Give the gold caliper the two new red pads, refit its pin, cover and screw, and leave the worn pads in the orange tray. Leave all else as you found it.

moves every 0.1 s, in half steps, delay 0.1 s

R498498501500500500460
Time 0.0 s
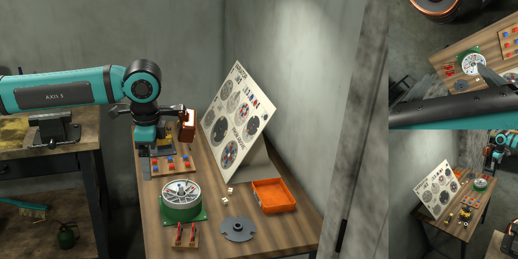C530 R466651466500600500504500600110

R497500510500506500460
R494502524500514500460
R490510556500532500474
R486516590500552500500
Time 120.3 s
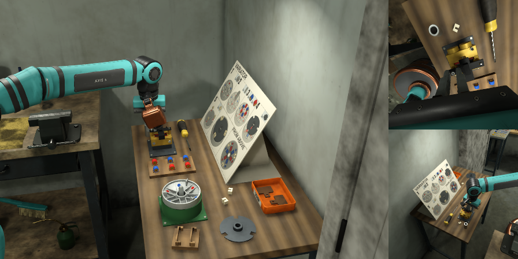C530 R455686570500600500596500527015

R497496499502346499500
R497496497502346499500
R499496496500348500500
R499496496500348500500
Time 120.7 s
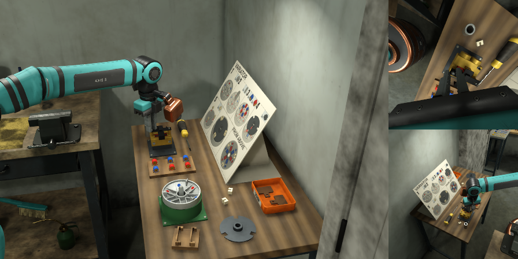C530 R455686570500600500545500589015

R499496498500348500500
R497498499502346499500
R497498499502346499500
R497498499503346501500
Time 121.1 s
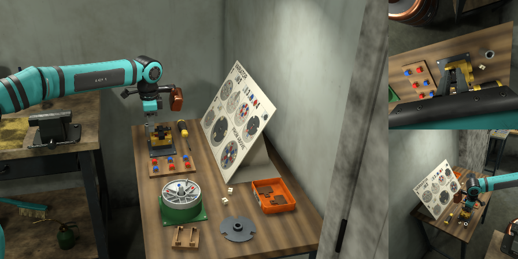C530 R455686570500600500464500593015

R497496499501346502500
R499496498500348500500
R499496498502348499500
R499496496502348499500
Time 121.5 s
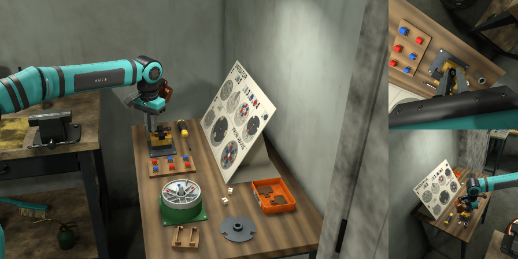C530 R455686570500600500407500536015

R497496497501346502500
R497496499500346500500
R497496499500346500500
R499496498500346500500
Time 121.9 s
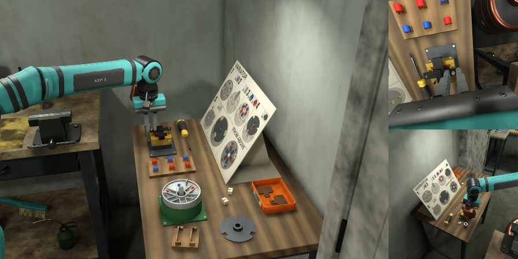C530 R455686570500600500410500456015

R499496498500348500500
R499498498500348500500
R497498499500348500500
R497498499500346500500
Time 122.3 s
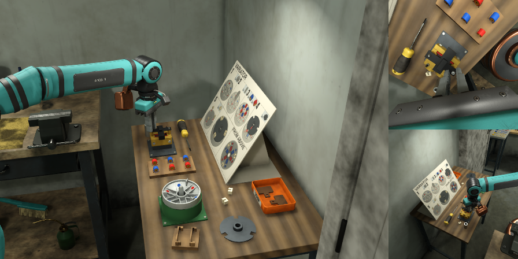C530 R455686570500600500472500404015

R497496499500354500500
R497496499500392500500
R499496498500438500500
hold
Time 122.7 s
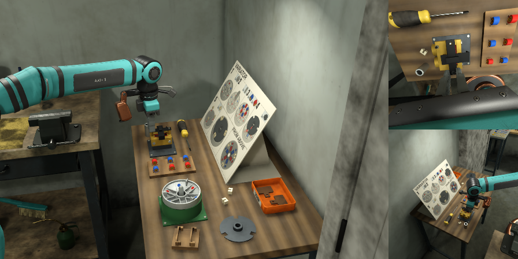C530 R455686570500600500543500410015

hold
hold
hold
R497498497500500500485
hold
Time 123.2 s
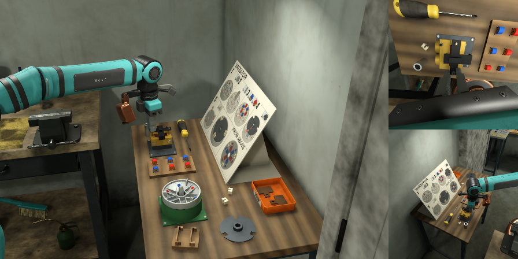C530 R455686570500600500549500413015

hold
hold
R497498499500526500500
R497498499500570500500
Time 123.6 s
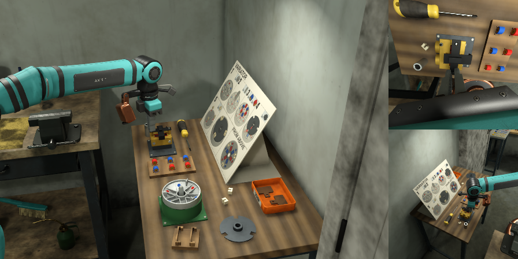C530 R455686570500600500547500412008

R497498499500612500500
R497498499500638500500
R497498499500648500500
R497498499500652500500
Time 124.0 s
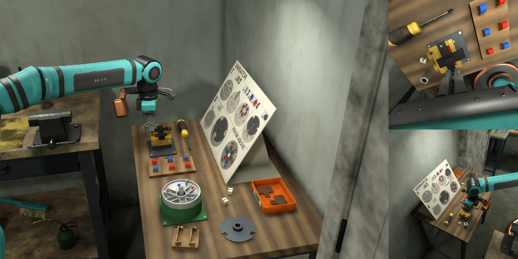C530 R455686570500600500484500401008

R497498499500652500500
R497498499500654500500
R497498499500654500500
R497498499500654500500
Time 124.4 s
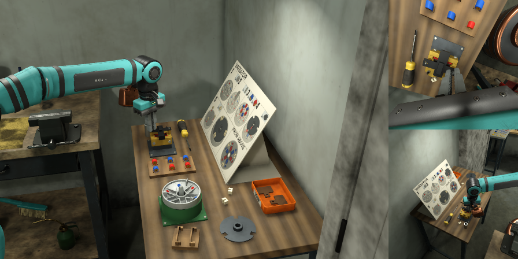C530 R455686570500600499416499446008

R497498499502652499500
R497498499502652499500
R497498499501652497500
R497498499499654498500
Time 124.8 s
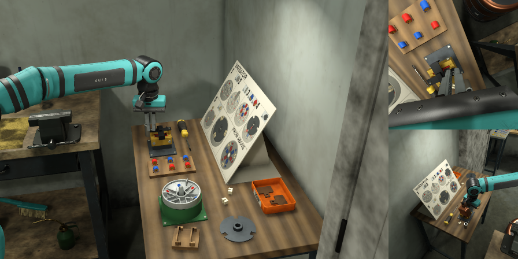C530 R455686570499600500403499525008

R497498499500654500500
R497498499500654500500
R497498499500654500500
R497496499500652500500
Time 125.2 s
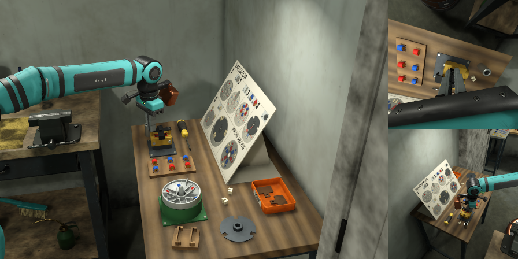C530 R455686570499600500454500589008

R499496498499652498500
R499496498497652499500
R499496498498654501500
R499496498500654500500
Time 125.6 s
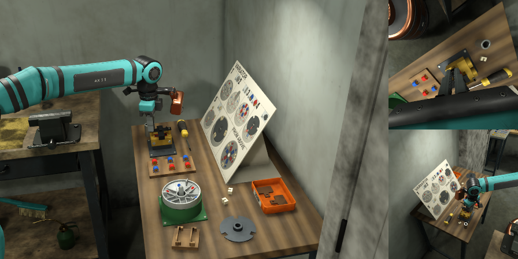C530 R455686570500600500534500594008

R497496499500654500500
R497496499499654498500
R497496499498652501500
R497496499498652501500
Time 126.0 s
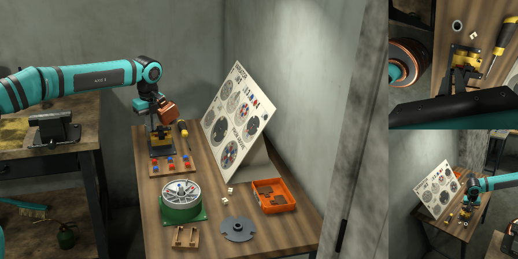C530 R455686570500600500592500538008

R497496499498652501500
R497496499500654500500
R497496499500630500510
R497496499500584500507
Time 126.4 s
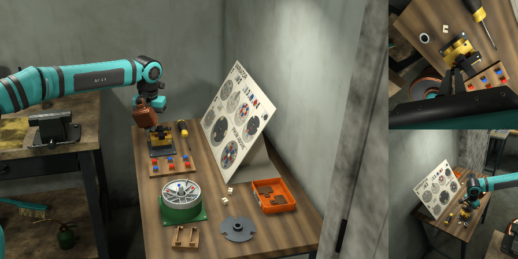C530 R455686570500600500591500459011

hold
R499498496501514502500
R499498496501478502500
R499498496500432500500
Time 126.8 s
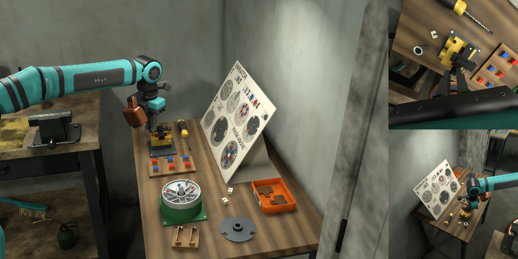C530 R455686570500600500583500445015

R499498498500388500500
R497498499502362499500
R497498499502350499500
R497496499502348499500
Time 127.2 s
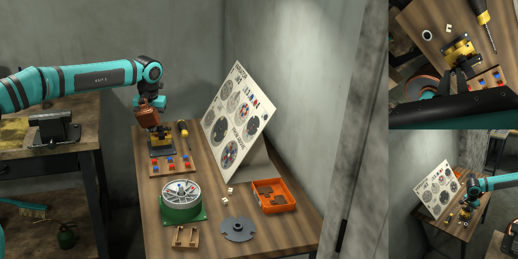C530 R455686570499600500600501506015

R497496499500346500500
R499496498500346500500
R499498498500346500500
R499498496502348499500
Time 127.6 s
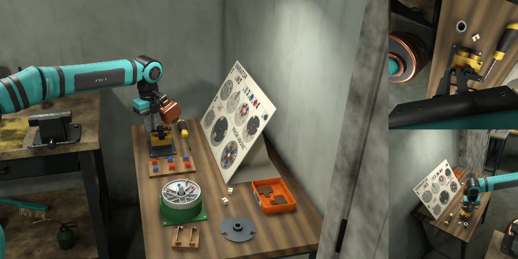C530 R455686570499600500562501578015

R497496497502348499500
R497496497502348499500
R497496499502346499500
R497498499502346499500
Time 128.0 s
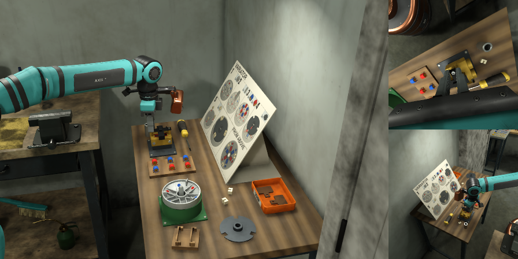C530 R455686570500600500484500599015

R499498498502346499500
R499498498500346500500
R499496498500348500500
R497496499500348500500
